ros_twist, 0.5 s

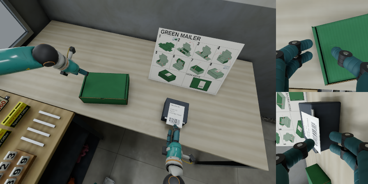R 552 -129 82, 86 22 -46, -45 -11 -89, 24, tips 0 -21 145, 12 20 146, -12 20 147. L 567 405 163, 37 13 -92, 19 -98 -6, 30, tips 0 24 145, 12 -23 147, -12 -24 147. Base. Camera 354 -39 706, 42 22 -88, 48 -88 1

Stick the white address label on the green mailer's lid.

right_twist: {linear: {x: 0.011, y: 0.003, z: -0.010}, angular: {x: 0.00, y: 0.00, z: 0.00}}
right_gripper: {position: 0.024}
right_thumb: {thumb_x: 0.000, thumb_y: 0.000, thumb_z: 0.000}
right_index: {index_x: 0.000, index_y: 0.000, index_z: 0.000}
right_middle: {middle_x: 0.000, middle_y: 0.000, middle_z: 0.000}
left_twist: {linear: {x: 0.030, y: 0.029, z: -0.001}, angular: {x: 0.03, y: 0.00, z: 0.02}}
left_gripper: {position: 0.030}
left_thumb: {thumb_x: 0.000, thumb_y: 0.000, thumb_z: 0.000}
left_index: {index_x: 0.000, index_y: 0.000, index_z: 0.000}
left_middle: {middle_x: 0.000, middle_y: 0.000, middle_z: 0.000}
cmd_vel: {linear: {x: 0.000, y: 0.000}, angular: {z: 0.000}}
